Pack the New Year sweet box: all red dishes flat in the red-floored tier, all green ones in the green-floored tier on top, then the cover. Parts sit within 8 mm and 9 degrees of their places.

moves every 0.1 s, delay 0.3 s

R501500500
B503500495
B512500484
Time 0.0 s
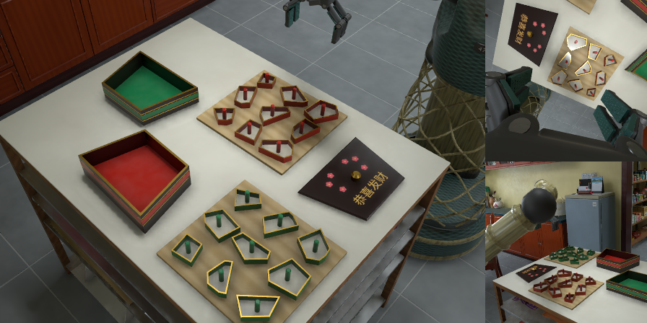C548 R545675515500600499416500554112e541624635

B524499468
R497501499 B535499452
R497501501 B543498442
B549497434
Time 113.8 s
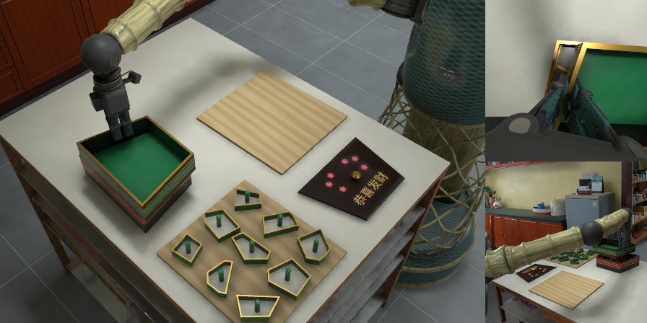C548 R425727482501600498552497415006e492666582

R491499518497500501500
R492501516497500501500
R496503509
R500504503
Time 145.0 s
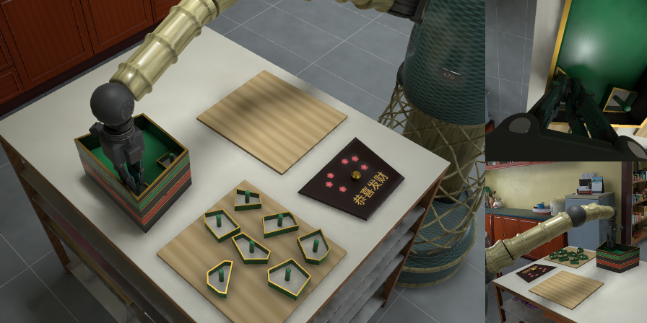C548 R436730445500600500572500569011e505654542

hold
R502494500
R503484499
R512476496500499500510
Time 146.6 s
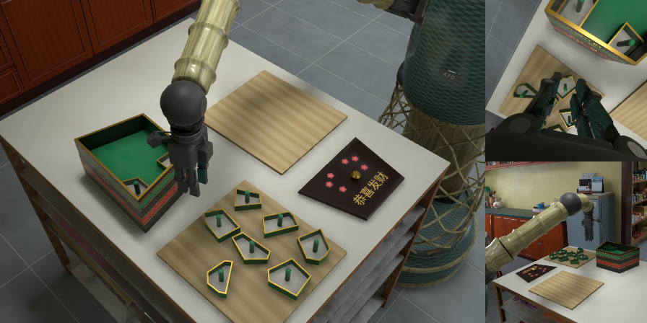C548 R479718431500600500532500595028e512637544

R546500485500482500500e507496489
R546499485500482499500e507497488
R545499485500482499500e508497487
R545501485500482500500e509498486
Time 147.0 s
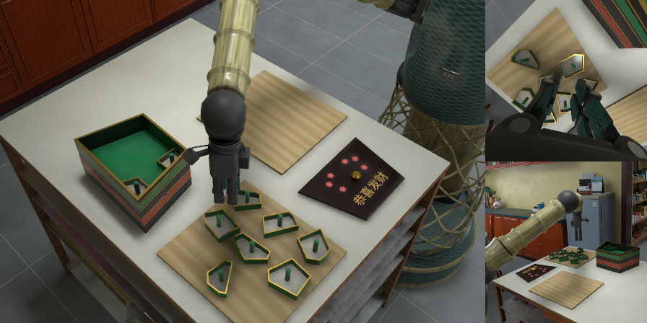C548 R499718424500600500504500600028e515635540

R545502485500481500500e509499485
R545506486500481499500e509501483
R543512486500482499500e508505482
R539522487500483500500e506510482
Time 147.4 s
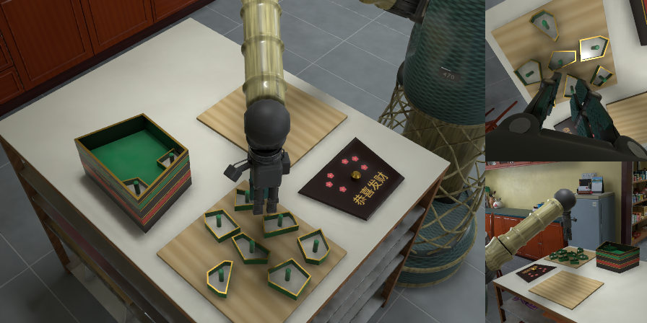C548 R518718418499600500477500597028e519634533

R532531489500485500500e503514482
R523535493500488499500e501516484
R513534496500493499500e499515489
R506528499500496500500e498513493
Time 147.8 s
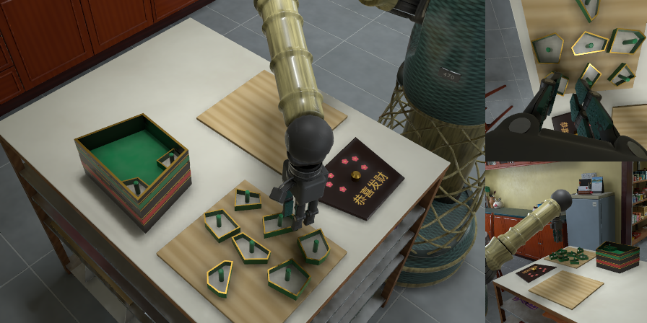C548 R534724412499600500454500589028e522636528

R503519499
R501512500
hold
hold
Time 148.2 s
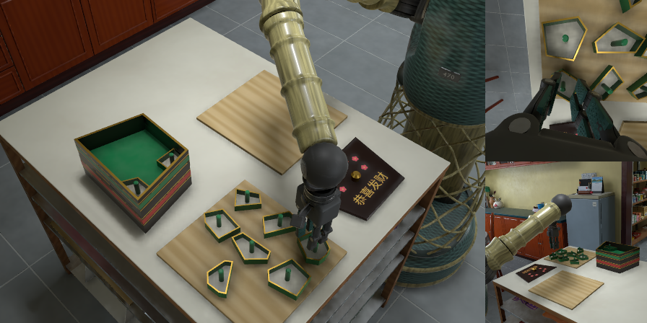C548 R541739410500600501443499582028e522643521

hold
R501499500
R501501500
R502507500
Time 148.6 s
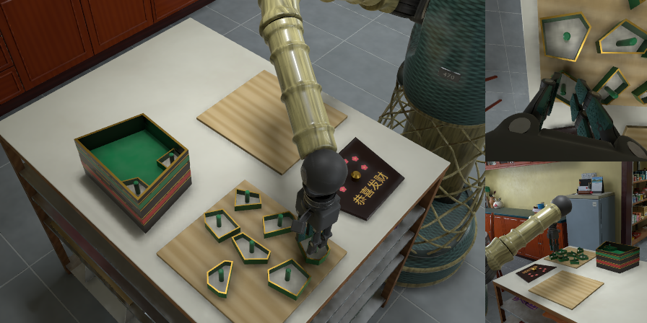C548 R541741410500600501443499582028e522643521

R503514501
R502515501
R501512501
R500506500
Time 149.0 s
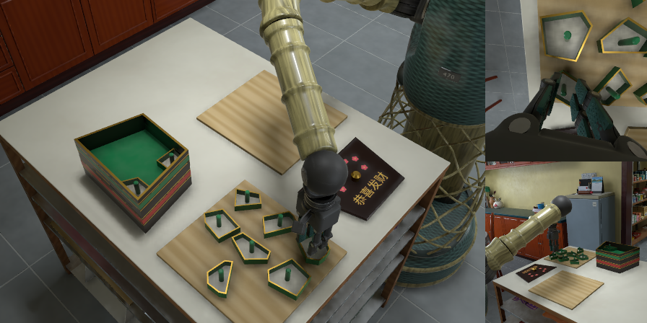C548 R542744410500600500443500582028e522644520

R500502500
hold
R500500500500500500472
R500500500
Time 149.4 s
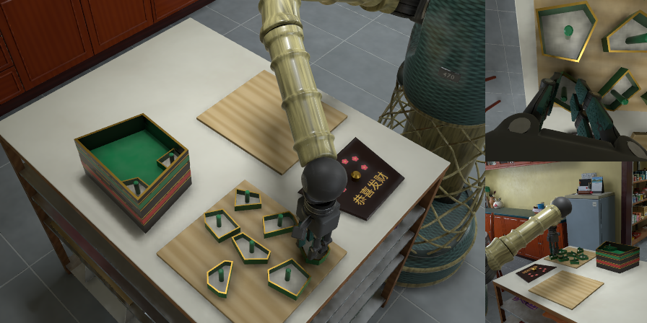C548 R542747410500600500443499582028e522645520

hold
hold
hold
hold
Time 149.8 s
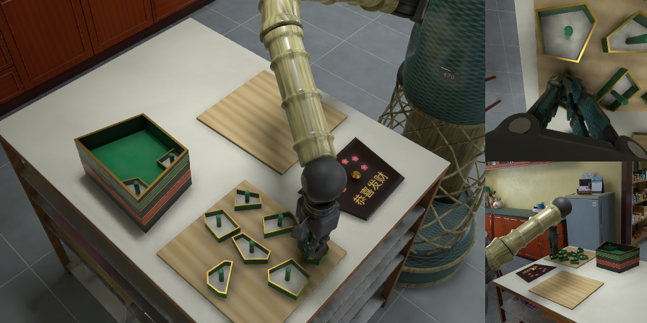C548 R542747410500600500443500582011e522645520

hold
hold
hold
R500500501
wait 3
R501489500e498498504
R500475500e499492507
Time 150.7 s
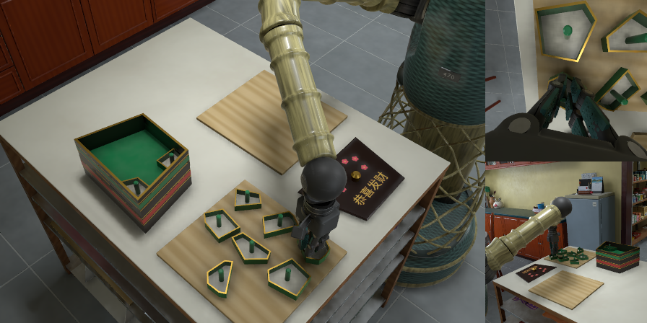C548 R542747411500600500443500582011e522645520

R498458501500502500500e502483510
R495447502500505500500e504476514
R488444506500514500500e504473517
R480449510500524500500e503474520
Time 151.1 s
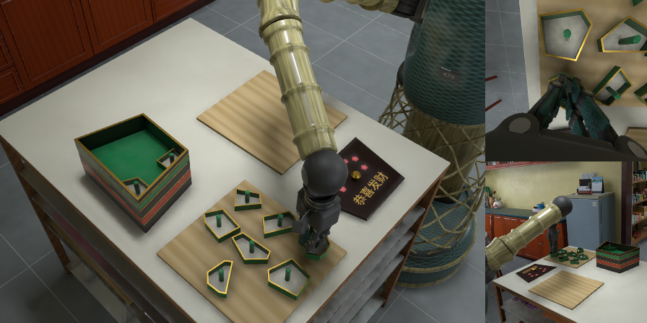C548 R541738411500600500444500583011e522642523

R472461514500530500500e500478521
R467472517500533500500e498482521
R463483519500534500500e497486521
R461491520501534500500e496491519
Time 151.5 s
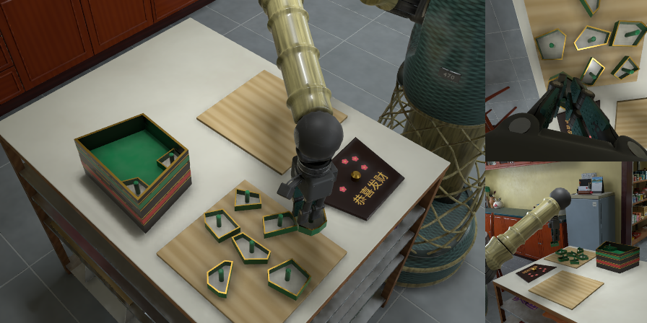C548 R533716415500600500472500596011e522631531

R460496520501534501500e495493518
R459499520500534501500e495494518
R459499521500534501500e495494517
R460499521500534500500e496495516
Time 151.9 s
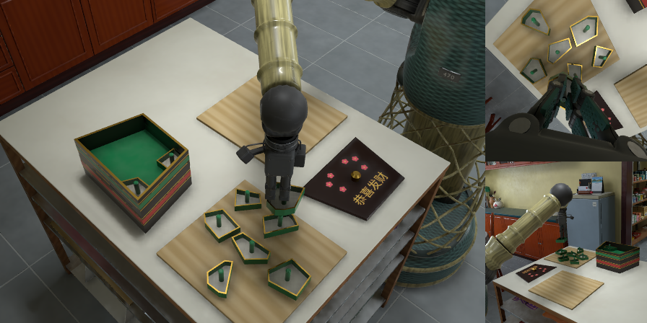C548 R517711423500600500523500597011e520626540

R460500521500534500500e497495514
R460500521501534501500e497497513
R460499521501534501500e497497512
R460499521500534501500e497498511
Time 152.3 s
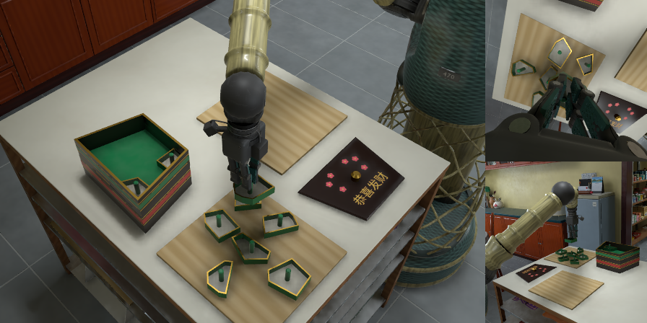C548 R499712433501600500568500573011e519624547

R460499520500534501500e498498510
R460499520500534501500e498499507
R460499520500534501500e498499506
R460500521500533500500e497501505
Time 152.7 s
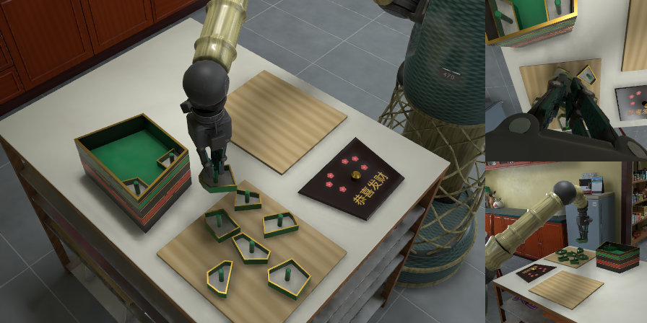C548 R481711442500600500595500530011e517623552

R458501522500531500500e501498500
R458502522500529501500e509492491
R463502519501521501500e512491486
R470501516501512501500e510494485
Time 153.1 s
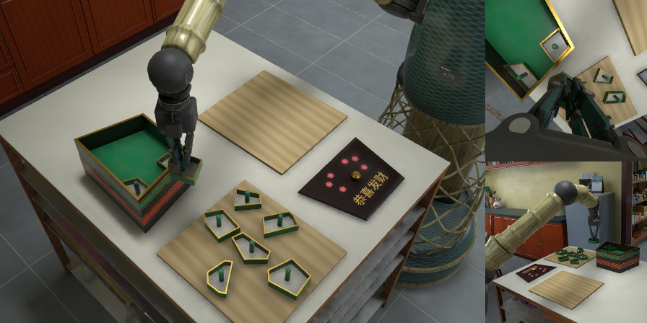C548 R463712451501600500598499481011e516623554

R479504511500505501500e506497489
R487506507500502501500e503500493
R494504503e502501496
hold
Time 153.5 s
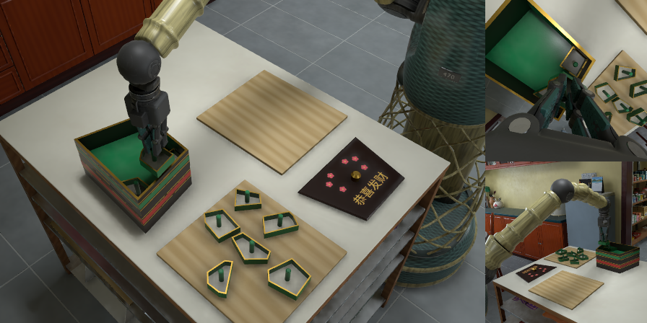C548 R450713457501600500592499460011e519621549

hold
hold
hold
hold
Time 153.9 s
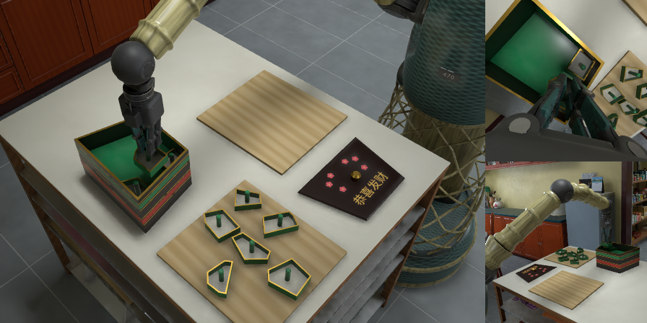C548 R448715459500600500591500460011e520621547

hold
hold
R501499499
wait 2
R501499500
R501501500
R501506499e502500495
R502511498e505499490
R503514498e507498487
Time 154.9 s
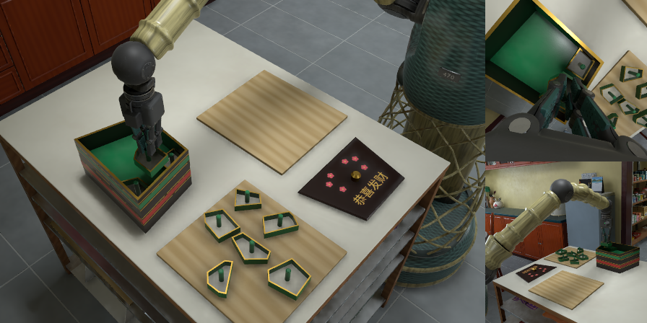C548 R448715458500600500592500460011e520622547

R503514499e507499487
R502513500e506500489
R501510500e504501493
hold
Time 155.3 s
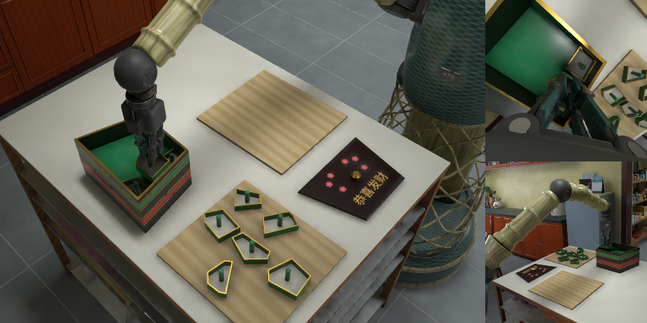C548 R448720458500600500592500460011e522621544

hold
hold
R501499500
hold
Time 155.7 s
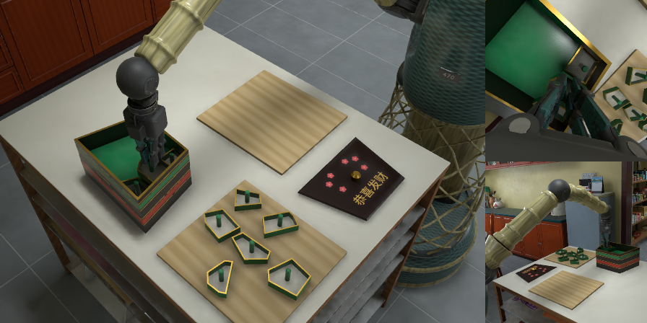C548 R448723458500600500592500460011e524622540

R501500500
R501501500e504498494
R501502500e506498491
R501504499e505499492
R500505500e502501495
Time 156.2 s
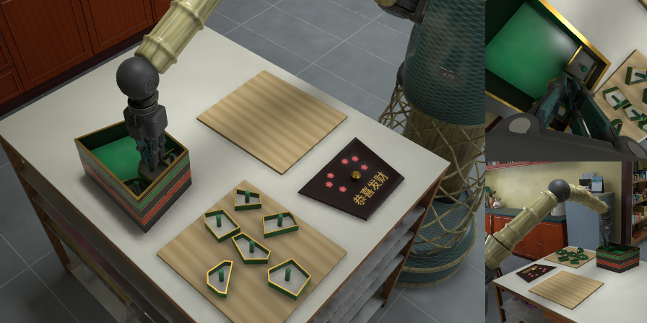C548 R448724458500600500591500460011e524621539

R501505500
R501505500
R502505500
R502505500
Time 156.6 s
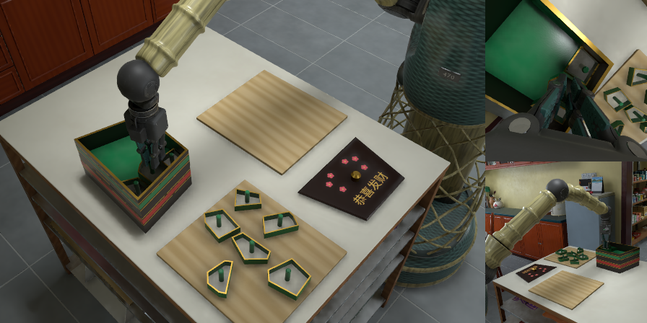C548 R449726458500600500592500460011e526621537

R501505500
R501505499
R501504499
hold
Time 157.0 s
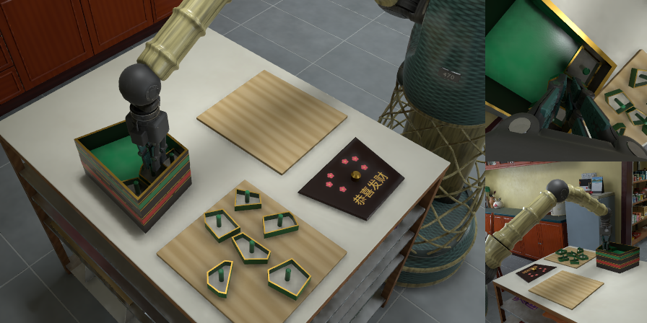C548 R449728458500600500591500460011e525622536

hold
R501500500500500500510
R501500500500500500507
hold
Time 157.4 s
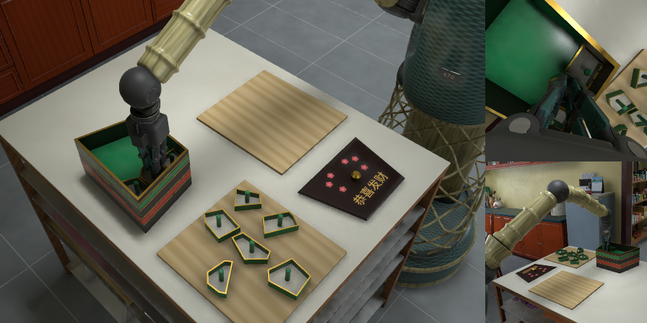C548 R449730458500600500591500459011e525623536

hold
R500498500
R501491500
R503483499500500500510
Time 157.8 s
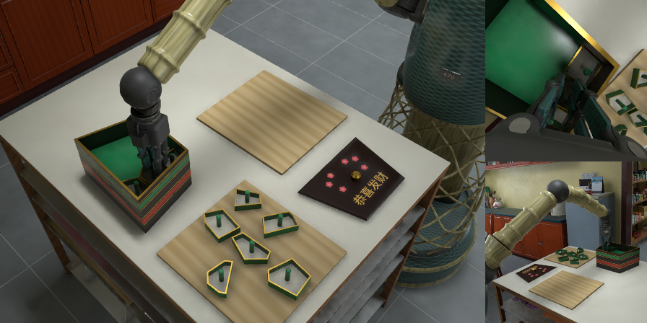C548 R449730458500600500591500460018e525623536

R513476493500498500500
R526475485500496500500
R536481479500493500500e526480487
R541489476500491500500
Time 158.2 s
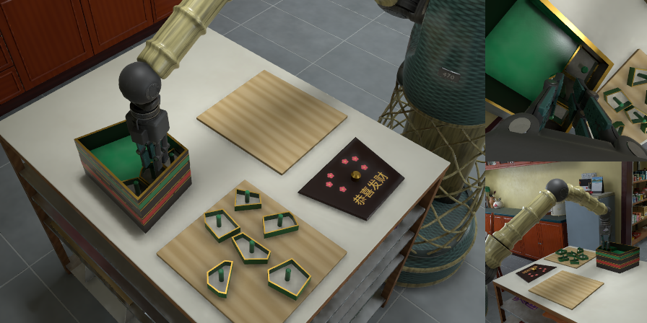C548 R450725457500600500592500460027e526621536

R543496474500489500500
R543501475500488500500
R541510476500489499500e512496489
R539519477500489499500e508502488
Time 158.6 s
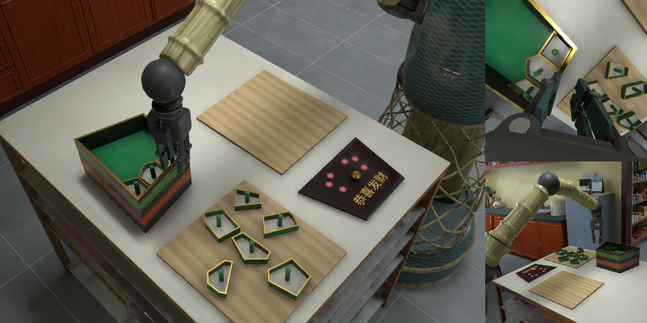C548 R465718448500600500596500470028e536613532

R531529482500489500500e503507487
R522535487500490500500e499511488
R514534492500492499500
R508531497500495499500
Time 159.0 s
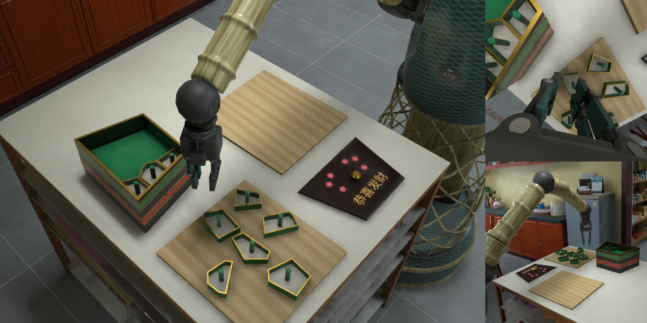C548 R484726437500600500599500489028e542612525

R503522499499498500500
R501515500499499500500
R500507500
R500503500
